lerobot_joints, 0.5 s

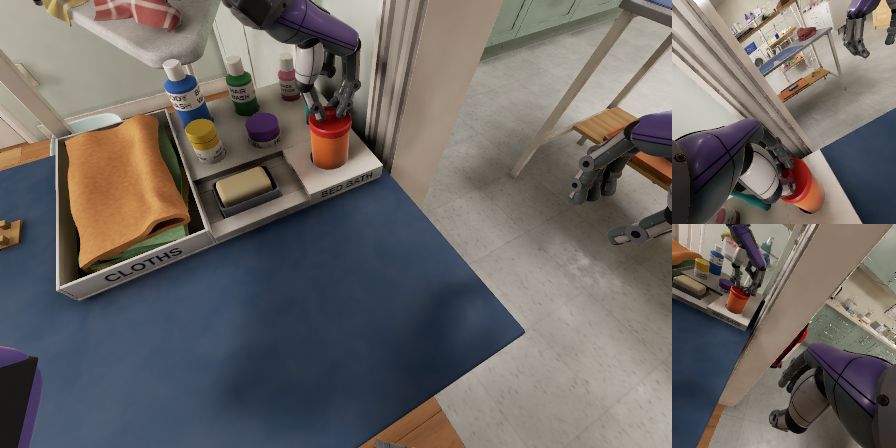R joints 113 87 -61 144 80 -71 39, 404 -228 122, 0 0 -100, 94 35 0, 34, tips 15 22 124, 21 71 126, 4 71 125, -12 72 122. L joints -27 137 65 108 99 -42 15, 543 66 116, -1 -2 -100, -66 75 -1, 9, tips 15 -33 124, 24 -58 125, 6 -56 125, -10 -43 55. Torso joints 267. Base. Head 8 56. Camera 197 10 356, 55 8 -83, 14 -99 0
{"right_j1.pos": 113.3, "right_j2.pos": 87.0, "right_j3.pos": -60.6, "right_j4.pos": 143.7, "right_j5.pos": 80.3, "right_j6.pos": -70.6, "right_j7.pos": 39.2, "right_grip.pos": 35, "right_thumb_x.pos": 14.9, "right_thumb_y.pos": 22.3, "right_thumb_z.pos": 124.4, "right_index_x.pos": 20.9, "right_index_y.pos": 70.9, "right_index_z.pos": 125.6, "right_middle_x.pos": 3.9, "right_middle_y.pos": 71.4, "right_middle_z.pos": 125.5, "right_ring_x.pos": -12.2, "right_ring_y.pos": 71.7, "right_ring_z.pos": 121.7, "left_j1.pos": -26.9, "left_j2.pos": 136.6, "left_j3.pos": 65.4, "left_j4.pos": 108.4, "left_j5.pos": 98.6, "left_j6.pos": -42.4, "left_j7.pos": 14.8, "left_grip.pos": 10, "left_thumb_x.pos": 15.2, "left_thumb_y.pos": -32.6, "left_thumb_z.pos": 123.8, "left_index_x.pos": 24.0, "left_index_y.pos": -57.8, "left_index_z.pos": 125.2, "left_middle_x.pos": 5.7, "left_middle_y.pos": -56.2, "left_middle_z.pos": 124.9, "left_ring_x.pos": -10.0, "left_ring_y.pos": -43.2, "left_ring_z.pos": 55.2, "t1.pos": 266.9, "forward.pos": 0.0, "left.pos": 0.0, "turn_left.pos": 0.0, "pan.pos": 7.9, "tilt.pos": 56.0}

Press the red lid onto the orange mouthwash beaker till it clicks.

{"right_j1.pos": 113.3, "right_j2.pos": 87.0, "right_j3.pos": -60.6, "right_j4.pos": 143.7, "right_j5.pos": 80.4, "right_j6.pos": -70.7, "right_j7.pos": 39.2, "right_grip.pos": 35, "right_thumb_x.pos": 14.8, "right_thumb_y.pos": 21.6, "right_thumb_z.pos": 124.5, "right_index_x.pos": 20.9, "right_index_y.pos": 70.8, "right_index_z.pos": 125.7, "right_middle_x.pos": 3.9, "right_middle_y.pos": 71.6, "right_middle_z.pos": 125.6, "right_ring_x.pos": -12.4, "right_ring_y.pos": 71.2, "right_ring_z.pos": 121.9, "left_j1.pos": -26.5, "left_j2.pos": 136.1, "left_j3.pos": 65.2, "left_j4.pos": 109.2, "left_j5.pos": 98.4, "left_j6.pos": -42.5, "left_j7.pos": 15.2, "left_grip.pos": 0, "left_thumb_x.pos": 16.2, "left_thumb_y.pos": -48.6, "left_thumb_z.pos": 118.8, "left_index_x.pos": 22.0, "left_index_y.pos": -49.8, "left_index_z.pos": 122.1, "left_middle_x.pos": 5.7, "left_middle_y.pos": -50.2, "left_middle_z.pos": 121.9, "left_ring_x.pos": -10.0, "left_ring_y.pos": -43.2, "left_ring_z.pos": 55.2, "t1.pos": 266.7, "forward.pos": 0.0, "left.pos": 0.0, "turn_left.pos": 0.0, "pan.pos": 7.9, "tilt.pos": 55.9}
